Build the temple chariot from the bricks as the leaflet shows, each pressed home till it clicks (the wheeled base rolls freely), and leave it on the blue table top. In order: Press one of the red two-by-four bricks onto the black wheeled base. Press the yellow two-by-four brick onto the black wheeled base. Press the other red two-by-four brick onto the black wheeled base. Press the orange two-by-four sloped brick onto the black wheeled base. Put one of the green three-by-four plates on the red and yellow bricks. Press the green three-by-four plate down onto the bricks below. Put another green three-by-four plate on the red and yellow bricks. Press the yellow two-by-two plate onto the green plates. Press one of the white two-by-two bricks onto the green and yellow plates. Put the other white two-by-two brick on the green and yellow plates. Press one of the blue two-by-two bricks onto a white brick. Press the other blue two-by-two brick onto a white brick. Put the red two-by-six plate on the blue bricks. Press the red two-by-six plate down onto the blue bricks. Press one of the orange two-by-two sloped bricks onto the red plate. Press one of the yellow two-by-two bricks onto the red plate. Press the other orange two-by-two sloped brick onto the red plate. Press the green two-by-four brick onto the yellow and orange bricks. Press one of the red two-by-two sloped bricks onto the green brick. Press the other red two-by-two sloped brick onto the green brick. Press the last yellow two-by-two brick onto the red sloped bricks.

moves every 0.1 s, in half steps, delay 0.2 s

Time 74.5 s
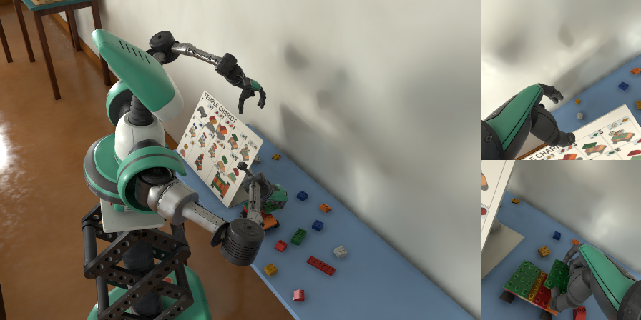C539 R529799555492599513584499555036t515512612i515581611m506545563r490542556l478541551e506732452 L515738623499600500418499443073t515497624i524409625m507409625r490459566l478460559e433702667

R493522497
hold
hold
hold
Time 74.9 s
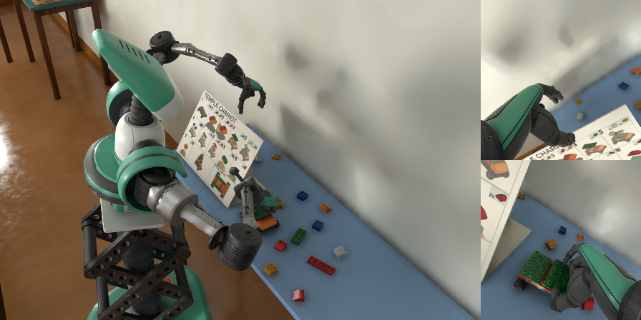C539 R526803554491599513584500554036t515512612i515581611m506545563r490542556l478541551e505734451 L515738623499600500418500443073t515497624i524409625m507409625r490459566l478460559e433702667

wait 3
R498504504501500503500
R497510507502502505500
R499512508502502505500
R500508506
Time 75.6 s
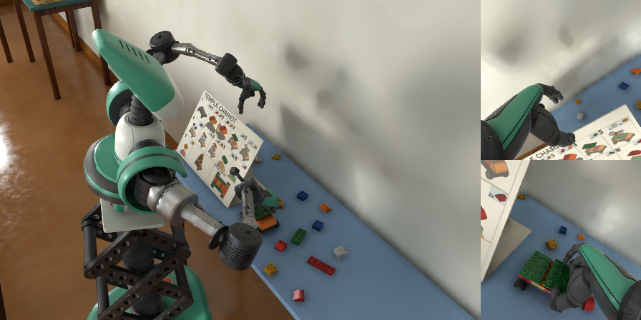C539 R526804555490599514584501554036t515512612i515581611m506545563r490542556l478541551e506735452 L515738623499600500418500443073t515497624i524409625m507409625r490459566l478460559e433702667

R498504504501500503500
R498504504
hold
R498504499
